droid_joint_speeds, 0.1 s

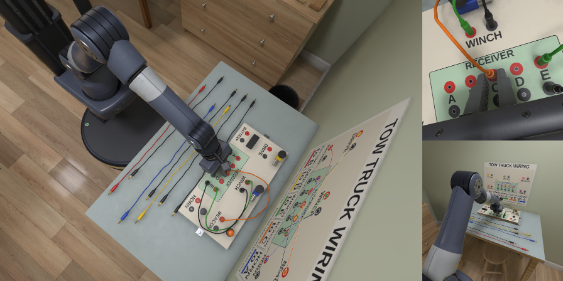R joints 0 46 71 0 30 0, 710 2 45, 55 0 -84, 0 -100 0, 15. Torso joints 385. Base. Camera 708 -175 831, -13 29 -95, 80 59 7

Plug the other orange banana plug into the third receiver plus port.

[0.00, 0.00, 0.00, 0.00, 0.00, 0.00, 0.81, 0.000, 0.000, 0.000, 0.00]
